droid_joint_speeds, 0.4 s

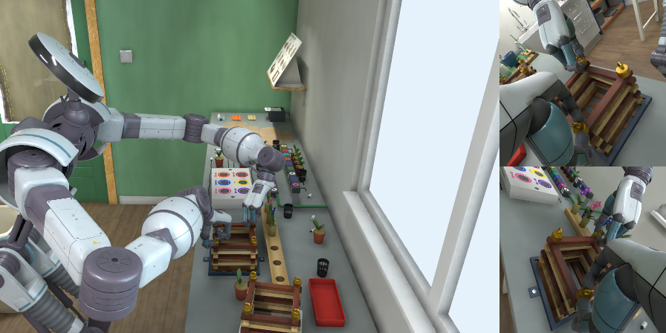R joints 107 55 -94 132 53 -56 44, 569 -71 118, -1 0 -100, 74 67 -1, 7, tips 24 39 132, 27 77 135, 9 55 79. L joints 101 37 -79 89 112 -76 -71, 698 60 118, 1 -1 -100, 45 89 0, 7, tips 25 -39 133, 27 -77 135, 9 -55 79. Torso joints 442. Base. Camera 602 -1278 976, 5 91 -42, 100 -4 3

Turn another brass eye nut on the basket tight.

[-0.20, -0.35, 0.16, 0.15, -0.55, -1.35, 1.78, 1.00, 0.000, -0.003, 0.001, -0.001, 0.005, 0.001, 0.000, 0.000, 0.000, 0.12, -0.41, -0.13, -0.41, 0.05, -0.98, -1.42, 1.00, 0.000, 0.000, 0.000, 0.000, -0.002, 0.001, 0.000, 0.000, 0.000, 0.000, 0.000, 0.000, 0.000]
